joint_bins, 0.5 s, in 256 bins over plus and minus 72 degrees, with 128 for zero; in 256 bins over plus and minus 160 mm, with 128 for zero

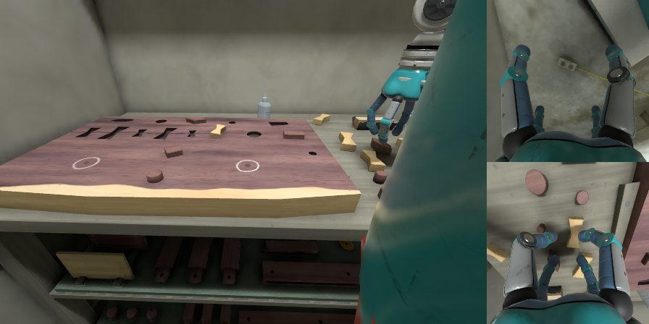R joints -54 58 50 128 77 -94 15, 127 -572 881, 0 0 -100, 96 -28 0, 46, tips 0 -30 123, 30 0 123, 0 30 123, -29 0 123. L joints -11 32 -55 56 -162 23 -49, 44 375 379, 0 0 -100, 0 -100 0, 126, tips 0 73 123, 73 0 123, 0 -73 123, -73 0 123. Torso joints 423. Base. Head -52 30. Camera 132 -71 1040, 53 -68 -50, -79 -61 0

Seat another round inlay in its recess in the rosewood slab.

126 110 126 122 116 130 107 92 128 128 128 128 128 128 128 128 128 128 128 128 128 128 128 128 128 128 128 255 128 128 128 128 128 128 128 128 128 128 128 128 128 128 128 128 128 128
